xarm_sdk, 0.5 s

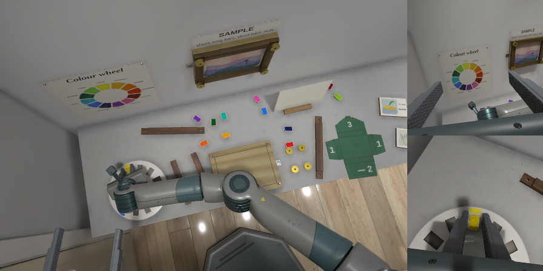R 753 178 836, 51 -6 -86, -10 -99 0, 26. L 565 266 1270, 81 -55 -21, -55 -83 6, 128. Base. Camera 465 19 2000, 20 -13 -97, -54 -84 0
right.set_servo_cartesian([753.0, 177.5, 835.7, 179.7, -30.5, -5.7])
right.set_gripper_position(174)
left.set_servo_cartesian([565.2, 266.0, 1269.7, 164.5, -77.6, -18.1])
left.set_gripper_position(850)
base.move(0.0, 0.0, 0.0)

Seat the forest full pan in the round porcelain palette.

right.set_servo_cartesian([752.5, 121.7, 874.6, 179.7, -30.6, -9.5])
right.set_gripper_position(227)
left.set_servo_cartesian([565.2, 265.9, 1269.7, 164.9, -77.5, -18.5])
base.move(-0.1, 0.1, 0.0)
